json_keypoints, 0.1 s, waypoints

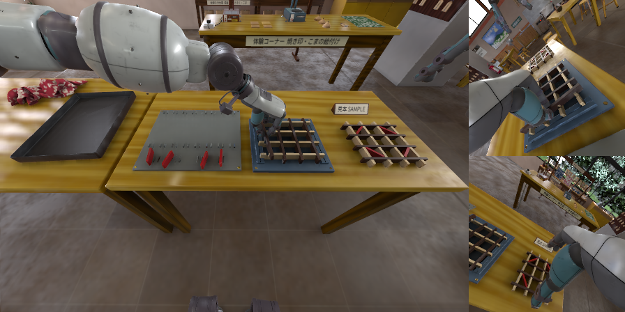R 592 -447 241, 0 0 -100, 100 0 0, 119, tips 21 -14 152, 30 130 154, 6 130 155. L 650 -87 48, 13 -7 -99, -6 100 -8, 0, tips 23 -46 153, 25 -69 155, 9 -56 79. Base. Head 3 52. Camera 250 3 420, 61 3 -79, 4 -100 0
{"right": {"points": [592.0, -447.0, 360.8, 522.8, -446.9, 240.7, 661.8, -446.8, 241.0], "thumb": [21.3, -13.6, 151.9], "index": [29.9, 129.6, 153.6], "middle": [5.8, 130.3, 154.5]}, "left": {"points": [635.1, -78.1, 166.8, 649.7, -76.8, 47.2, 650.9, -96.7, 48.8], "thumb": [22.6, -46.5, 153.0], "index": [24.5, -68.7, 154.8], "middle": [8.5, -55.9, 78.8]}, "base": [0.0, 0.0, 0.000], "head": [0.045, 0.909]}

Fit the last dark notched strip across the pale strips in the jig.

{"right": {"points": [592.6, -446.3, 360.3, 523.0, -446.2, 240.4, 662.0, -446.3, 240.3], "thumb": [21.2, -13.5, 151.9], "index": [30.0, 129.5, 153.6], "middle": [5.7, 130.2, 154.5]}, "left": {"points": [635.5, -77.9, 152.9, 649.8, -76.4, 33.3, 650.9, -96.8, 34.9], "thumb": [24.3, -68.6, 144.9], "index": [28.4, -46.1, 144.9], "middle": [8.5, -55.8, 78.5]}, "base": [0.4, -0.2, -0.001], "head": [0.038, 0.909]}
